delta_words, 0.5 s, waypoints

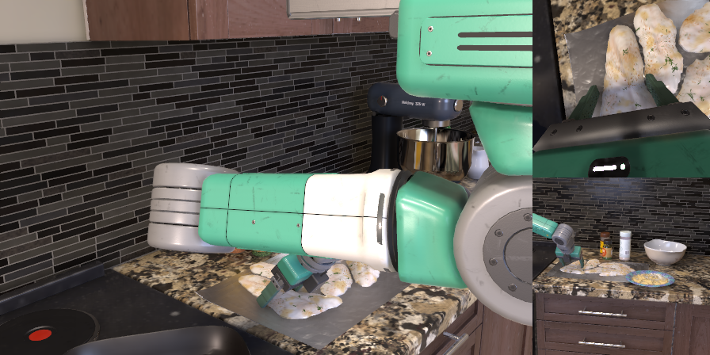R 16 487 962, -45 76 46, 71 0 70, 83. Base. Camera 502, -1 26 97, 100 2 0

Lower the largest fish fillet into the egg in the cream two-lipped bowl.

R up 1 near 1 tipaway 0 open 1
